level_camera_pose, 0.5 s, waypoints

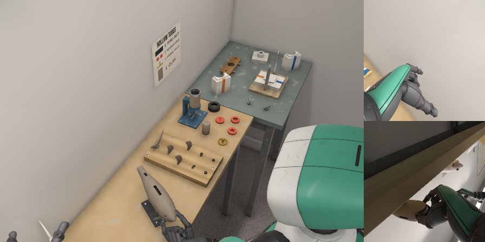R -42 966 559, -47 -50 72, -85 5 -52, 19, tips 15 23 124, 16 70 125, 6 45 63, -10 43 56, -22 42 51. L -294 627 331, -6 -9 99, 96 -27 4, 70, tips 15 12 123, 15 -104 124, 6 -44 75, -9 -40 66, -21 -39 60. Base. Camera 1056, 0 69 72, 100 1 0
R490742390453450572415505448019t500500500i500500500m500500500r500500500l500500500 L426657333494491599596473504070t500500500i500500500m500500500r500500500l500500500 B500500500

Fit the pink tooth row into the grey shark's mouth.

R490742390453450572415505448024t500496500i500504500l501500501 L434668351516507599598488485038t500479492i501528484m500501500
